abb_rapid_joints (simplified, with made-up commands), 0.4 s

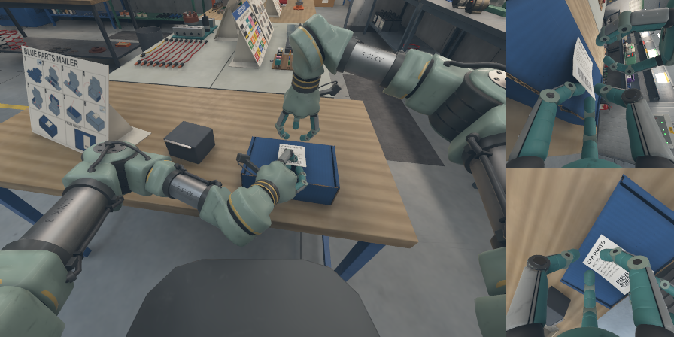R joints 98 24 -86 84 -132 116 31, 590 -120 133, 18 -3 -98, -97 17 -18, 36, tips 0 -26 146, 22 13 146, -22 13 147. L joints 77 14 -97 132 36 -106 -48, 478 -102 110, 80 -50 -33, 37 -1 93, 16, tips 0 16 146, 14 -9 147, -14 -8 147. Torso joints 253. Base. Head 0 46. Camera 107 -1 490, 69 0 -72, 0 -100 0
T_ROB_R: MoveAbsJ [97.7,24.0,-85.9,84.0,-132.0,115.6,31.2], v10, fine, tool0;
T_ROB_R: g_MoveTo 35.6;
T_ROB_R: Set_thumb [0.0,-25.8,146.3];
T_ROB_R: Set_index [22.1,13.2,146.4];
T_ROB_R: Set_middle [-22.4,12.9,146.6];
T_ROB_L: MoveAbsJ [76.7,13.7,-96.9,131.7,36.0,-105.7,-47.9], v10, fine, tool0;
T_ROB_L: g_MoveTo 16.2;
T_ROB_L: Set_thumb [0.0,16.0,146.3];
T_ROB_L: Set_index [14.0,-8.6,146.8];
T_ROB_L: Set_middle [-13.7,-7.9,146.5];
Set_torso [253.2];
Set_base [0.0,0.0,0.0];
Set_head [0.1,46.0];

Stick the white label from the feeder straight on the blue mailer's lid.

T_ROB_R: g_MoveTo 35.9;
T_ROB_R: Set_thumb [0.0,-25.5,146.1];
T_ROB_R: Set_index [22.2,13.4,146.3];
T_ROB_R: Set_middle [-22.6,12.1,146.9];
T_ROB_L: MoveAbsJ [76.7,14.0,-96.8,132.0,36.1,-105.9,-47.9], v10, fine, tool0;
T_ROB_L: g_MoveTo 15.9;
T_ROB_L: Set_thumb [0.0,15.3,146.4];
T_ROB_L: Set_index [13.6,-8.2,146.8];
T_ROB_L: Set_middle [-13.7,-7.7,146.6];
Set_base [0.1,0.0,0.0];
